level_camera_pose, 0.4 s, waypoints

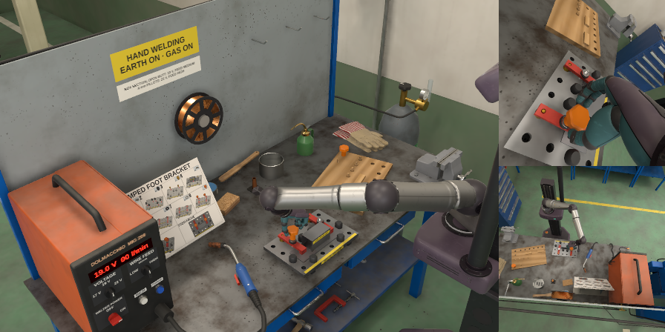R 100 1222 1371, 0 100 0, 75 0 66, 46, tips 15 16 124, 24 77 125, 6 77 125, -10 41 62, -22 39 58. Base. Camera 1332, -3 57 82, 100 5 0
R525805593500600500575500566046t500500500i500500500m500500500r500500500l500500500 B500500500

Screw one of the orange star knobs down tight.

R525805593500600500506500600046m500501500r500500503l500500502
